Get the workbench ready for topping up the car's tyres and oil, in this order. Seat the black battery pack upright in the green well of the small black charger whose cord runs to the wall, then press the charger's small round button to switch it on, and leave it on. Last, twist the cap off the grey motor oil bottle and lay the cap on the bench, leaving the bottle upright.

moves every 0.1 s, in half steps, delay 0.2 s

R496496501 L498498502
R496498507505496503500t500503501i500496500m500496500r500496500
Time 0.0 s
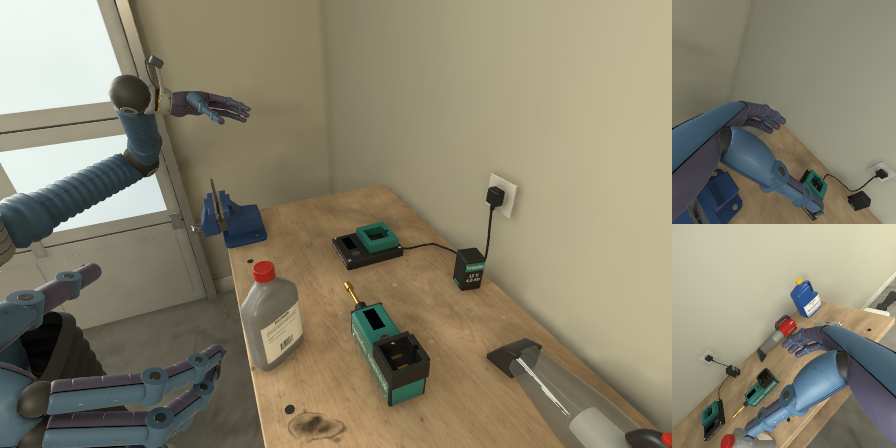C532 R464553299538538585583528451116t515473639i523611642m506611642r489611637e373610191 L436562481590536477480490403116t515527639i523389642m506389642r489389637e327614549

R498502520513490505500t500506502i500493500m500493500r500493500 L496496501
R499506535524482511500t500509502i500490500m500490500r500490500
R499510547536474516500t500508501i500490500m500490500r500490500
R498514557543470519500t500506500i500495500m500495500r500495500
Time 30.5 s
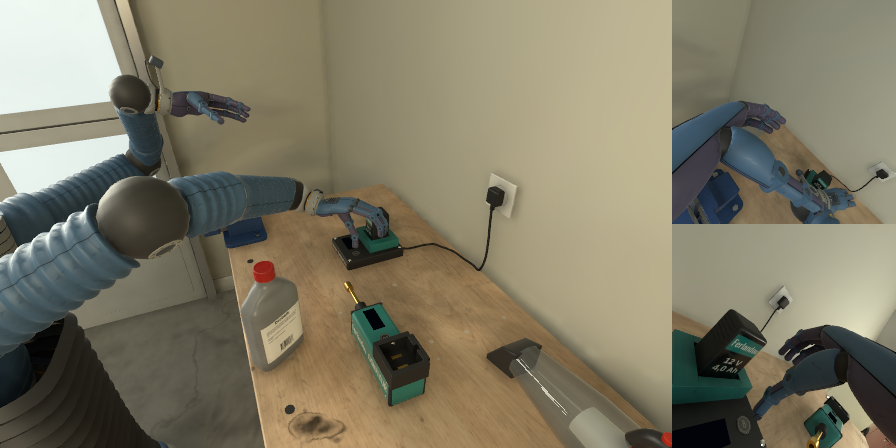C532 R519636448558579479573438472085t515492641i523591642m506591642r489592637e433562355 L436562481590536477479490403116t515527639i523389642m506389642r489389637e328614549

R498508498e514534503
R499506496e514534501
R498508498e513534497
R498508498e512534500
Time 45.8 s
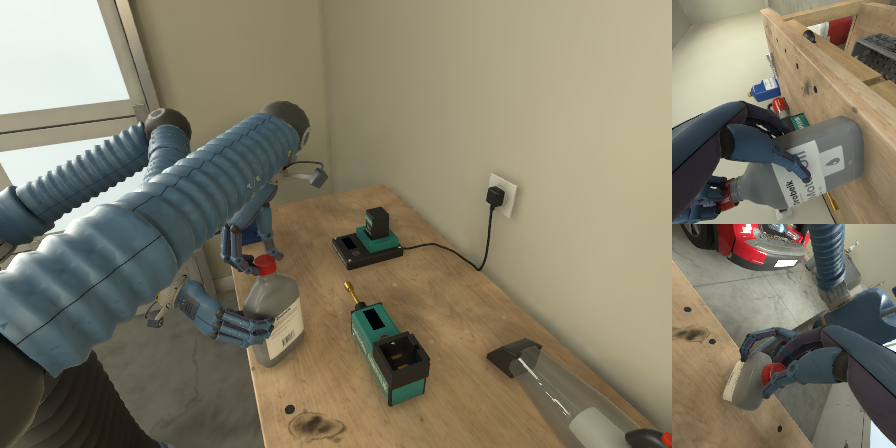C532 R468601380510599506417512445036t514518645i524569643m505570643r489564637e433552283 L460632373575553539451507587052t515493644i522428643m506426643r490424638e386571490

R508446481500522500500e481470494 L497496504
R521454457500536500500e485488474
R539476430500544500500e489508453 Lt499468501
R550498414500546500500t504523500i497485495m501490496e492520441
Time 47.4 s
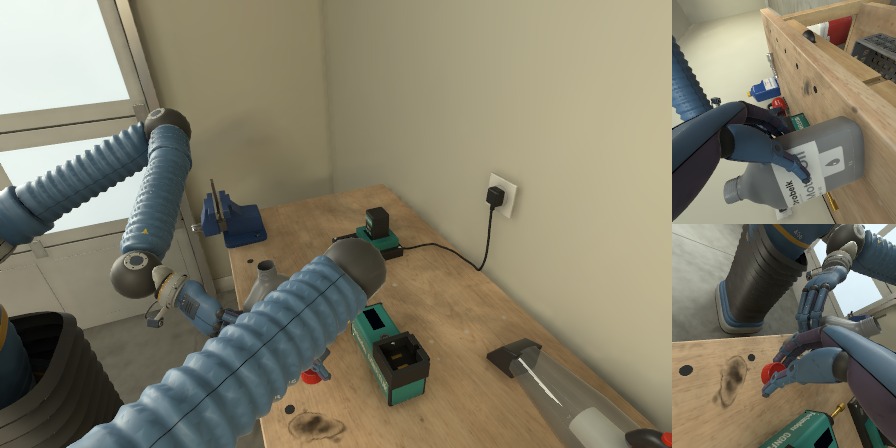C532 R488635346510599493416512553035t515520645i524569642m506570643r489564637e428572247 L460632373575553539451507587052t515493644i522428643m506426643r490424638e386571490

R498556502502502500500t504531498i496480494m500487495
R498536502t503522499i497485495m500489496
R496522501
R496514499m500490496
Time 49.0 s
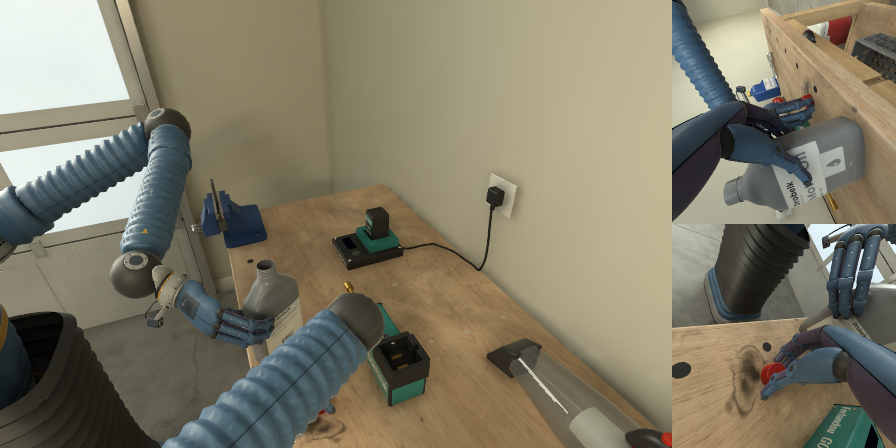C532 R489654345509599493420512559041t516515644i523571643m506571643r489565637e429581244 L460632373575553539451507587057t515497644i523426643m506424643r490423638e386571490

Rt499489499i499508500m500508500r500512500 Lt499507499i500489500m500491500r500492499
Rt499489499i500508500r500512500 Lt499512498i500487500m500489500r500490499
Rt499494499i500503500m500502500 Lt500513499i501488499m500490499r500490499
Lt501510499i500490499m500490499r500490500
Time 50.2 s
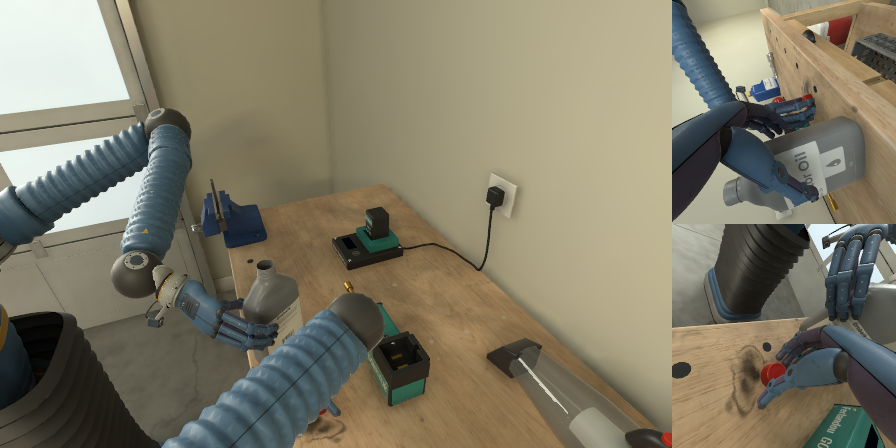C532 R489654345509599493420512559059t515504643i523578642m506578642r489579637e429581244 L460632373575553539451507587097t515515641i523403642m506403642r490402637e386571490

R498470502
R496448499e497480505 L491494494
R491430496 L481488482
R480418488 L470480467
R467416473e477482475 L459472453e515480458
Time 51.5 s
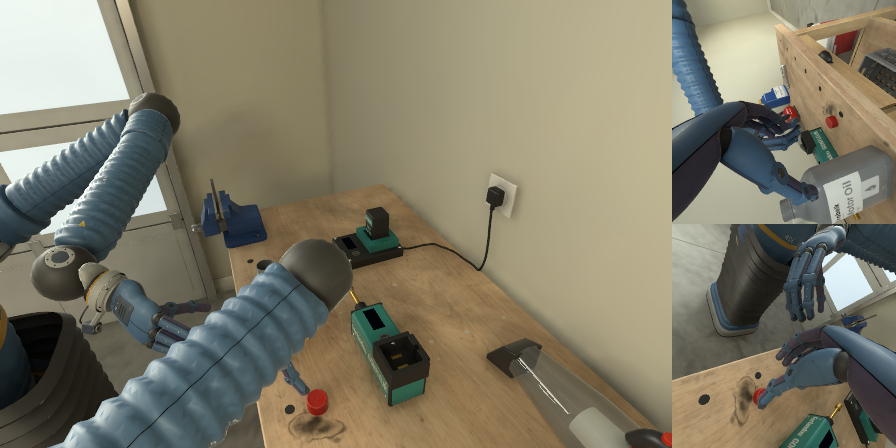C532 R478624336510599493420512559059t515504643i523578642m506578642r489579637e419573234 L445614355575553539451507587096t515514641i523403642m506403642r490402637e387556474

hold
hold
hold
R498496502
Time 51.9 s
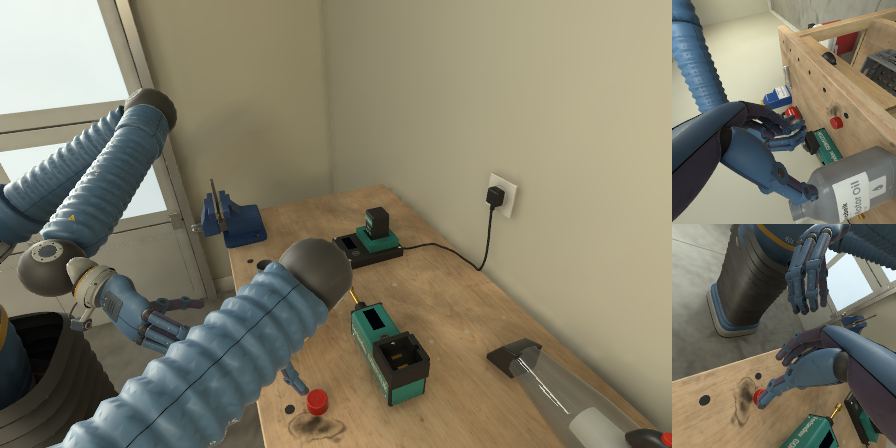C532 R478624336509599493420512559059t515504643i523578642m506578642r489579637e419573234 L444612354575553539451507587096t515514641i523403642m506403642r490402637e387555474

L498496502
hold
hold
hold
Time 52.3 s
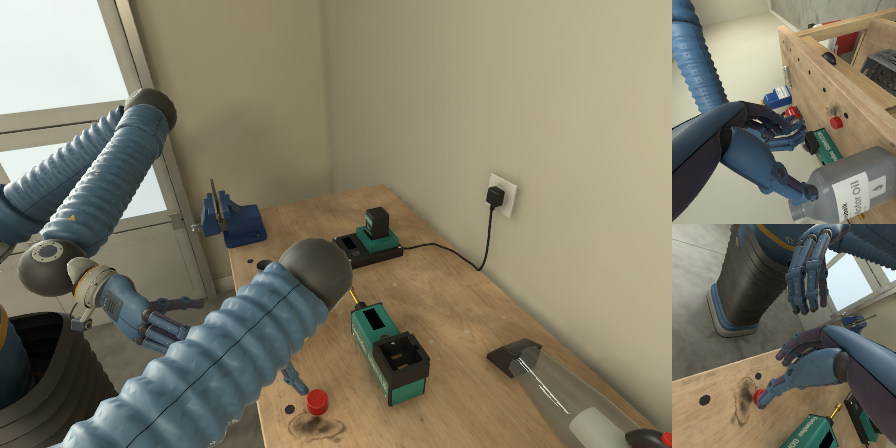C532 R478624336509599493420512559059t515504643i523578642m506578642r489579637e419573234 L444612354575553539451507587096t515514641i523403642m506403642r490402637e387555474

hold
hold
hold
hold
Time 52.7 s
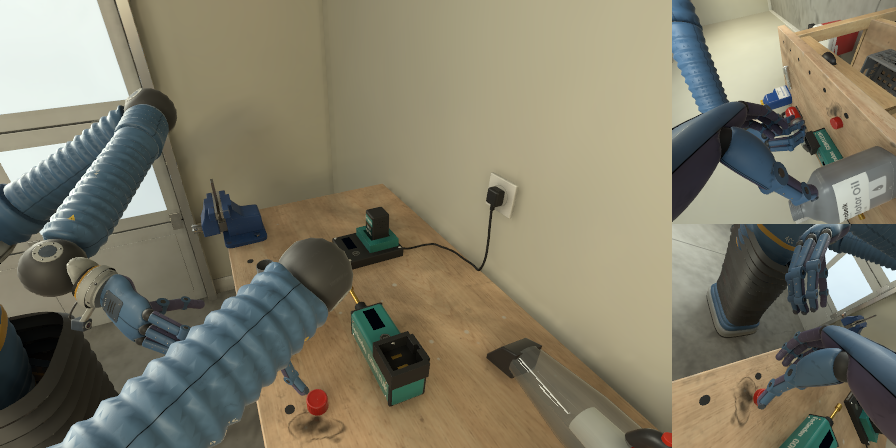C532 R478624336509599493420512559059t515504643i523578642m506578642r489579637e419573234 L444612354575553539451507587096t515514641i523403642m506403642r490402637e387555474

done
